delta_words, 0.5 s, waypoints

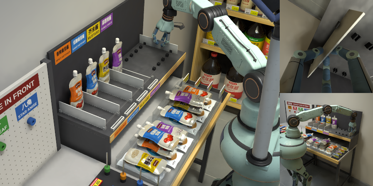R 156 1000 1812, -15 98 8, -47 0 -88, 18, tips 0 -17 146, 15 9 146, -14 8 146. Base. Camera 1214, 3 60 80, 100 -4 0

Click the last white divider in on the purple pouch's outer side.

R right 2 away 3 close 15t500508501i494496501m507496501 B500500500
